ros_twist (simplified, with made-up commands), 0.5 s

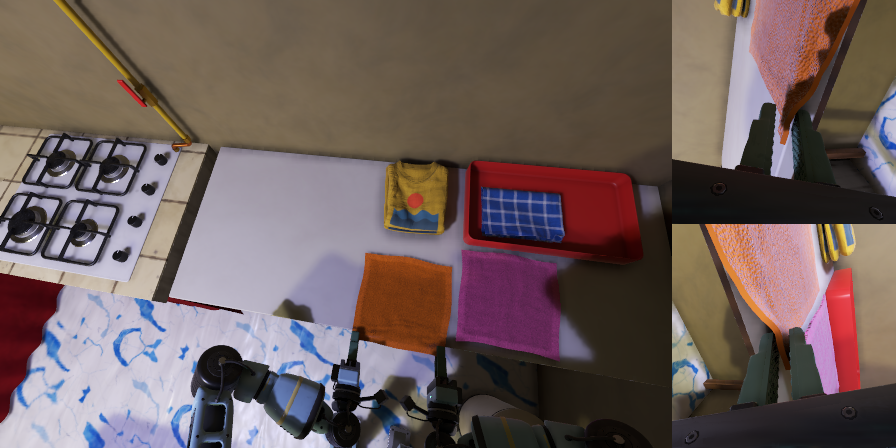R 448 -120 18, 95 0 -31, 31 -2 95, 11. L 450 100 16, 95 0 -31, -31 0 -95, 16. Base. Camera 450 56 898, 33 15 -93, 15 -98 -11

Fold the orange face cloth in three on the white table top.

right_twist: {linear: {x: -0.002, y: 0.000, z: -0.004}, angular: {x: 0.00, y: 0.00, z: 0.00}}
right_gripper: {position: 0.002}
left_twist: {linear: {x: 0.000, y: 0.001, z: -0.003}, angular: {x: 0.00, y: 0.00, z: 0.00}}
left_gripper: {position: 0.005}
cmd_vel: {linear: {x: 0.000, y: 0.000}, angular: {z: 0.000}}
